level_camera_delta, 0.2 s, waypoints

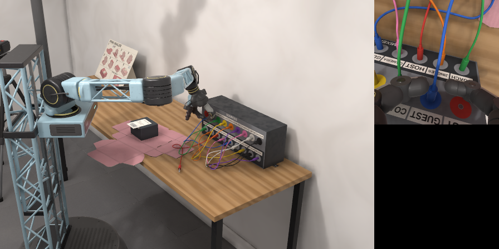R 103 983 2185, 38 92 9, -65 19 73, 21, tips 0 -23 158, 30 122 160, 0 21 160, -30 123 158. Base. Camera 1112, 0 42 91, 100 0 0

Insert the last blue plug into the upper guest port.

R498496498500500500501t500499500i500503498m500499500r500502498 B500500500
